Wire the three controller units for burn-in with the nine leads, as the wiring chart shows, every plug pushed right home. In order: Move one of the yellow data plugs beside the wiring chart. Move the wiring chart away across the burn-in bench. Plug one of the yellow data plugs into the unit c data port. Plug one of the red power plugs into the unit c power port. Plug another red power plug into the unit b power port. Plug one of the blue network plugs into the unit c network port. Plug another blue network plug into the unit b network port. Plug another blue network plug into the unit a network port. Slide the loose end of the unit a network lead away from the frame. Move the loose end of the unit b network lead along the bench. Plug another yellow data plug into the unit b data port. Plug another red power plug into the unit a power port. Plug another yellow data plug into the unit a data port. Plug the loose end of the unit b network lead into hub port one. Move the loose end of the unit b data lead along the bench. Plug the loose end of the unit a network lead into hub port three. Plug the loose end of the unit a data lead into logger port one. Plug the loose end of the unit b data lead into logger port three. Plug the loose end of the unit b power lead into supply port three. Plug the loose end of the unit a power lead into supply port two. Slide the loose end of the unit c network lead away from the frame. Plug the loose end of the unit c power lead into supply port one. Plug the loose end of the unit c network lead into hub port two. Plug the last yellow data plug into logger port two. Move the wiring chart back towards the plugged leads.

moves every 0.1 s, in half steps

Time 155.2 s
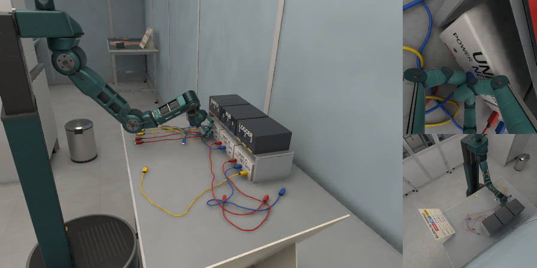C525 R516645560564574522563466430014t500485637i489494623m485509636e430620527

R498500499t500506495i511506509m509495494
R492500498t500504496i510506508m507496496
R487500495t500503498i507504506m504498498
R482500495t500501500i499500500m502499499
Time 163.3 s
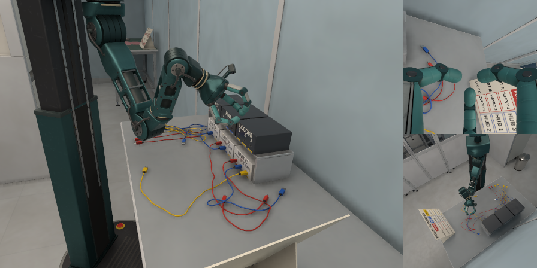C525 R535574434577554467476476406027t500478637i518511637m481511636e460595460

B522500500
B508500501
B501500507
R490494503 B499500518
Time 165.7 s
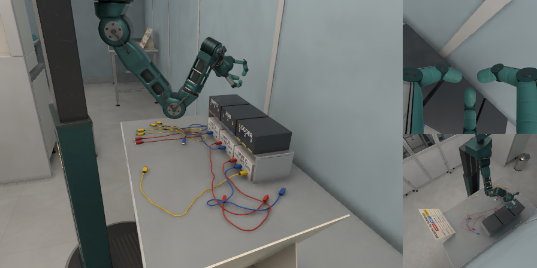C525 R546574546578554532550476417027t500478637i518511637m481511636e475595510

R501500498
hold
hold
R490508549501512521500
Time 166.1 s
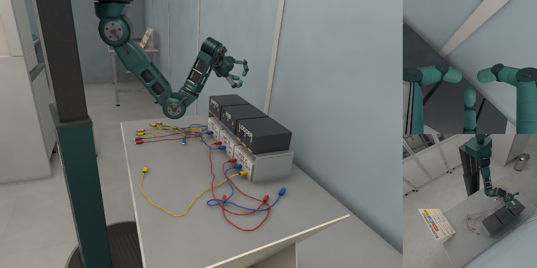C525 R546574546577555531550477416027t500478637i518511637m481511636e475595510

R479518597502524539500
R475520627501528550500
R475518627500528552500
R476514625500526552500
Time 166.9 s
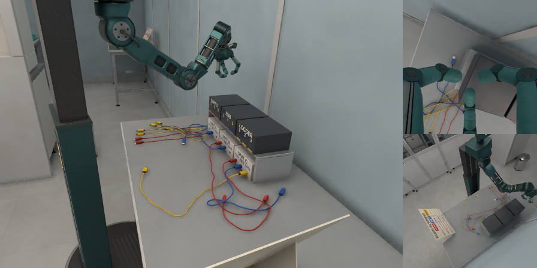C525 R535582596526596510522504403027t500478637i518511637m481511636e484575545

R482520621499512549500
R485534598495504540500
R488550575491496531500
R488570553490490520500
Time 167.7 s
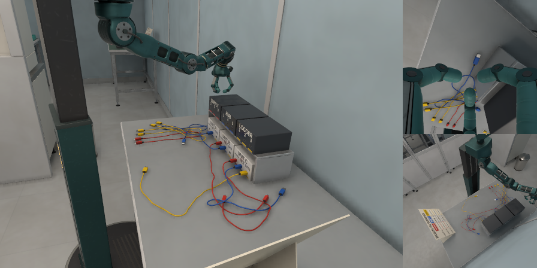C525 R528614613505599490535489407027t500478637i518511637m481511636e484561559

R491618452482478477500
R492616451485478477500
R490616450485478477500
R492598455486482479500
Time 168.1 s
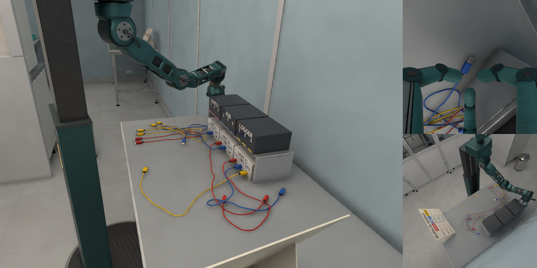C525 R527638602523595481545472415027t500478637i518511637m481511636e475578553

R495554475491492486500
R499516493498498495500
hold
hold
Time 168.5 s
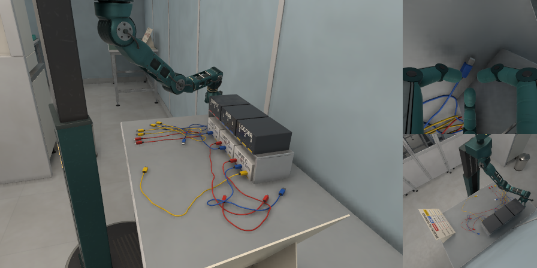C525 R527642600527594479546468417027t500478637i518511637m481511636e471582551

R502514496
R502528492
R503536490
R502532492
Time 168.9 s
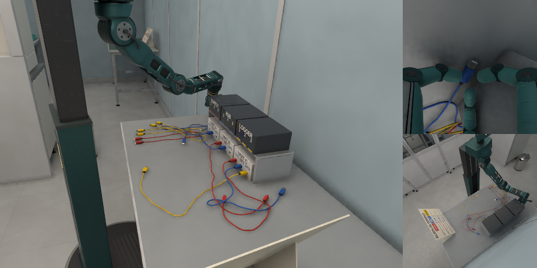C525 R527648599527594479546468417026t500478637i518511637m481511636e472583551

R503526495
R503520495
R502512496
Rt500503500i497499500m499501502
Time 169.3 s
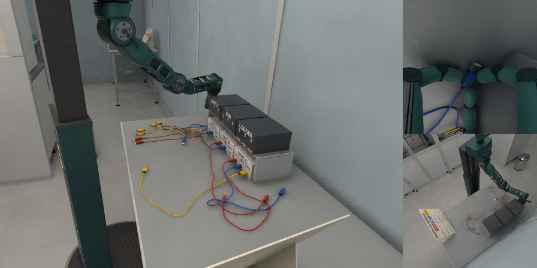C525 R527650599527594479545468417026t500478637i518511637m482510635e472582551

Rt500506500i496497500m499501502
hold
Rt500505500i501500500
Rt500504500
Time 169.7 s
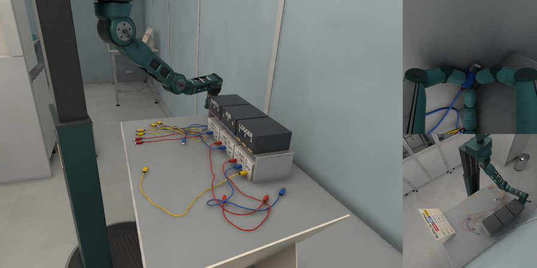C525 R527650599528594479545468417021t500484637i517510636m481511636e472582551

Rt500504500
Rt500504499
Rt500500499i499499500m502499500
Rt500502497i495497497m505497497
Ri495497498
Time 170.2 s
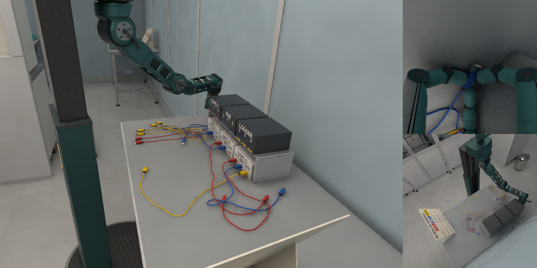C525 R527650599527594479545468417021t500486636i518510636m481511636e472582551

hold
Rt500502499m504498498
Ri500500501
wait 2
R500504504
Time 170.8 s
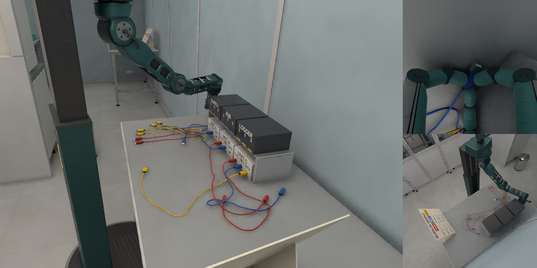C525 R527650599527594479545468417017t500487635i514508634m482511635e472582551

R496504512
R492502520
R487502529m504497497
R484502535t500502499i498499499m505497498
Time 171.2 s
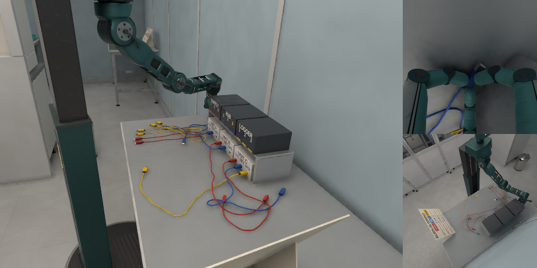C525 R525650602527594479546468417015t500488635i514508634m483510635e472581553

R484500535t500502499i497498499m505497498
R480502535t500501500i498499500m504498500
R478500534t500502500i498499500m503498500
R472498533t500502499i497498499m503499499
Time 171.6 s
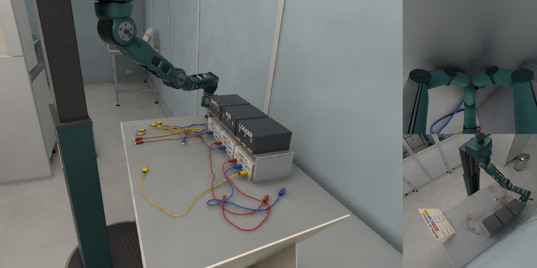C525 R521650609527594479546468417009t500490634i512507634m487508634e471578558

R467498533t500502502i499499503m501499503
R468500526t500502503i499499503m501499503
R481502515i498499503m501499503
R493502505t500504501i496498501m503498501
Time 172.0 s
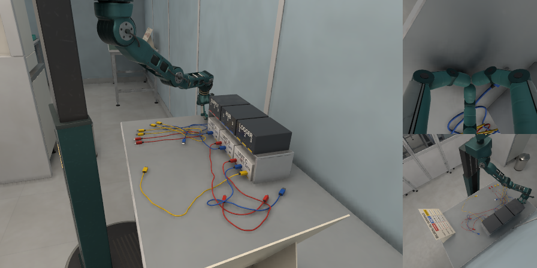C525 R515650614527594479546468417005t500492637i510506637m489507636e468577561

Ri496497500m504498500
Ri495497500m504497500
Rt500492499i503502499m498501500
Rt500487500i508505499m492504500
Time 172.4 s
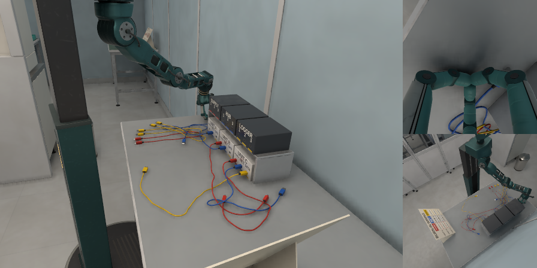C525 R515650614527594479546469417001t500493638i508505638m491505637e468577561

Rt500483499i513508498m487507499
Rt500486501i513507500m488507500
R500494500
R500484500t500494500
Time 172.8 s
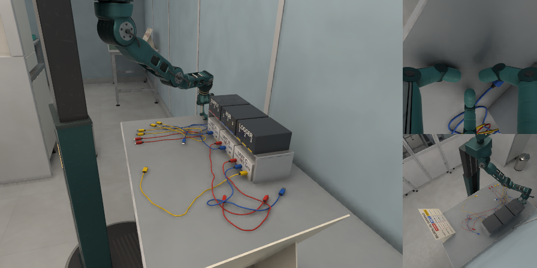C525 R515650614527594479546469417032t500475637i521512637m479512637e468577560

R500466500
R500444500t500500499
R500444500
R500468500
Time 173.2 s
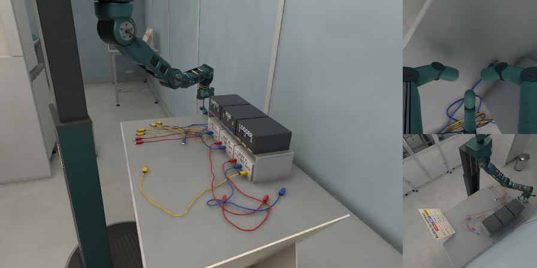C525 R515640614527594480546469417036t500474637i523513637m477513637e467579559

hold
R500500500
hold
hold
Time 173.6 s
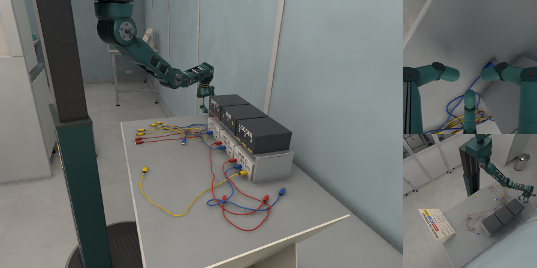C525 R515639614527594479546469417036t500474637i523513637m477513637e467579560

R504464497499502502500t500504500i496498500m504498500
R508430493501504503500t500503499i497498498m503498498
R515422488503508506500t500502500i498499500m502499500
R518442482502512510500t500501500i498499499m502499499
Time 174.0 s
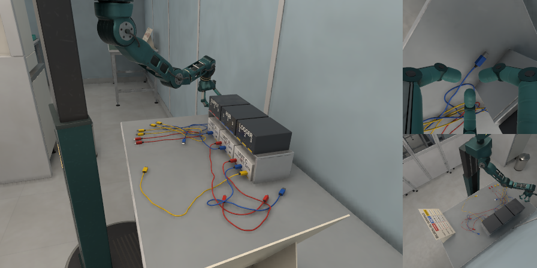C525 R517629613524595480544470415029t500477636i520512636m480512636e469578559

R515466488t500503498i494497497m506497497
Rt500499500i499500500m501500500
R500498500t500502498i496498498m504498498
Rt500500501i502501502m498501502
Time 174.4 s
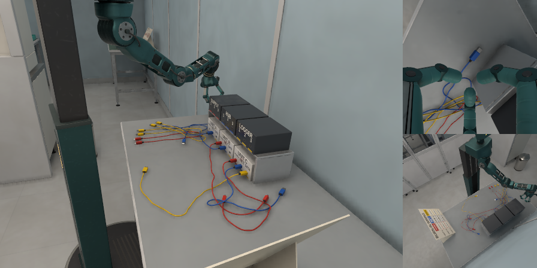C525 R519625611521595479542472414025t500478635i517510635m483510635e471576559

R498500499
R500510500e500510500
R500526500t500500501e500526500
R500536500e500536500
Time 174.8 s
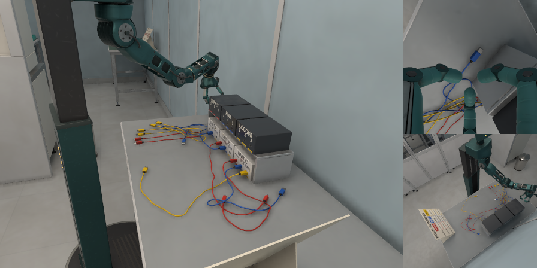C525 R518627611521595479542472414026t500478636i519511636m482511636e471578559

R500534500e500536500
R500522500e500524500
hold
hold
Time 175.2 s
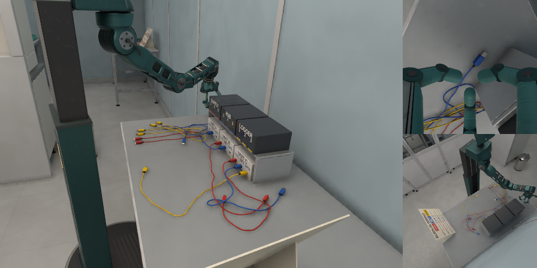C525 R518632611521595479542471414026t500478637i519511636m482511636e471583559

hold
hold
R509512505503514511500
R519526503505526521500
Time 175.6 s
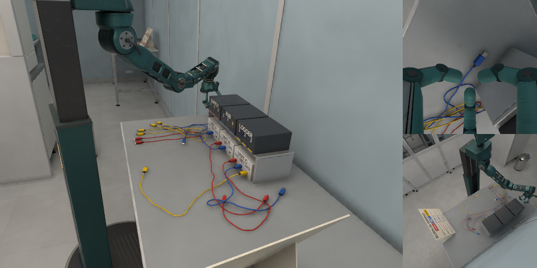C525 R519633612518596479540473412026t500478637i519511636m482511636e472582560

R535546476504524518500
R542560450504514509500
R529544457504506505500
R512516481
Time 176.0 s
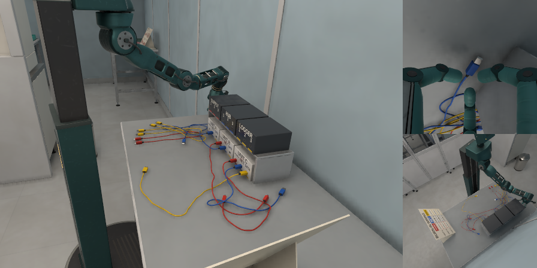C525 R525643605506598480531479407026t500478637i519511636m482511636e478579556

hold
hold
R499500502
hold
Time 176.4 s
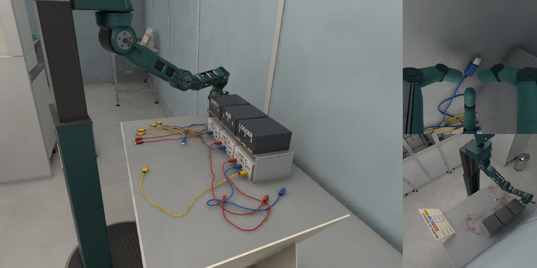C525 R526643605506598480531479407026t500478637i519511636m482511636e479579555

R500508496
R502522492
R504534488
R506534489
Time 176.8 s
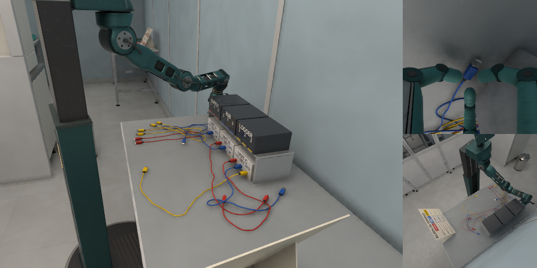C525 R526646603506598480531479407026t500478637i519511636m482511636e479580555

R504530493501500498500
R502522496
R501516498
hold
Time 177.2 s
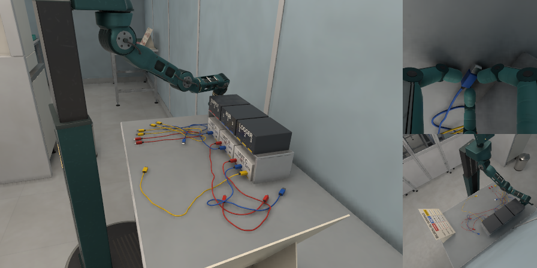C525 R527650603507598481531480407026t500478637i518511635m481511636e479579554

hold
Rt500505500i501501502m499500501
R498510499
Rt500505500i501501502
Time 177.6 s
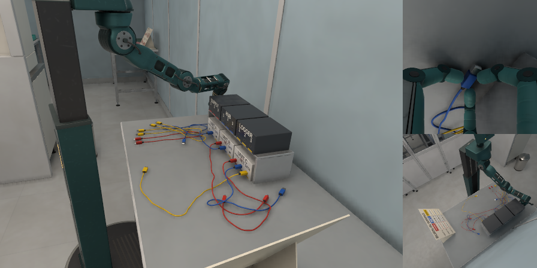C525 R527651603507598481531480407024t500482637i518510635m480511636e479580554

Rt500504500
Rt500504500
Rt500504500
Rt500500499i500500501m502499499
Rt500501497i497498499m505497497
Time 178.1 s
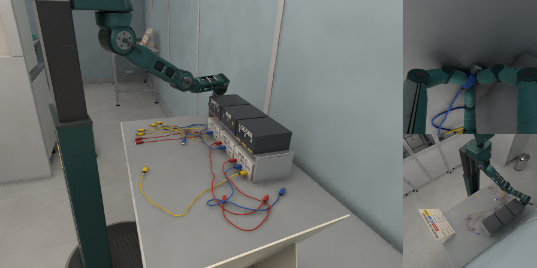C525 R527651603508598481531480407022t500486637i518510634m480511636e479580554

Ri496498499m506497497
Rt500503498
Rt500502499
Ri496498500
Rt500503498i495497499m506497497
R496506503m507496497
R493506510t500504498i494497498m508496496
R490506520i493496498m509495496
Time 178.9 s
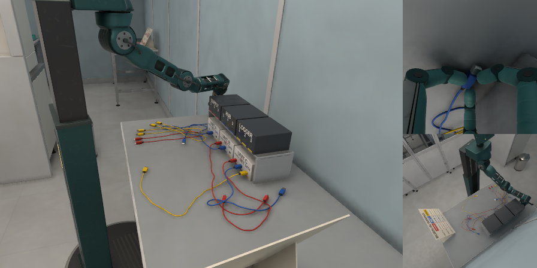C525 R527651603507598481530479407021t500486635i518510634m481511636e479579555

R484504530499500502500t500505497i492496497
R480504535i492495496m510495495
R477504535t500506496i491495495m510495494
R474504534i490495495m511494494
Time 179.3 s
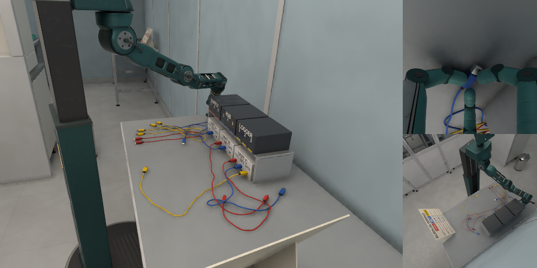C525 R523651609507598480530479407021t500486636i518510635m481511636e479574559

R466504532m511494494
R458504528m511494494
R453504525m511495493
R459504517
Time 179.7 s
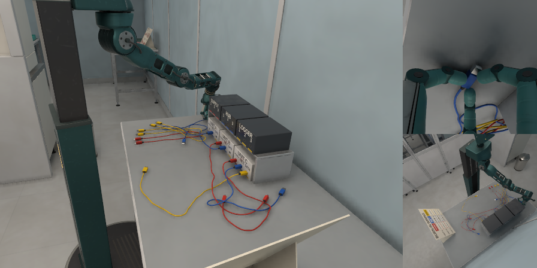C525 R515651615507598480531479407021t500486636i518510635m481511636e474577561

R478504507
hold
R496504500
hold
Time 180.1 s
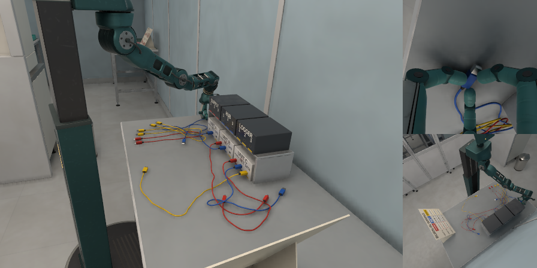C525 R514650616507598481531479407021t500486636i518510635m481511636e473579561

hold
Rt500503498i495497497m506497497
Rt500500499i500500501m501500500
Rt500499500i501500500m499500500
Rt500498500i502501500m498501500
Rt500497500i502501500m497502500
